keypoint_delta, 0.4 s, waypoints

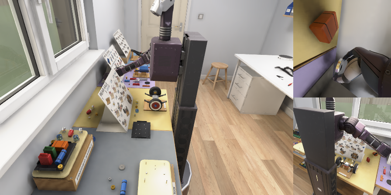R -341 679 1464, -24 61 75, -95 0 -31, 31, tips 13 9 104, 13 69 105, 5 37 55, -8 35 48, -18 35 43. Base. Camera 734, 2 50 86, 100 -3 0

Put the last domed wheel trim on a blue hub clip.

R574466482462529463491504485t500508500i501492500m500500500r500499501l500500500 B500500500
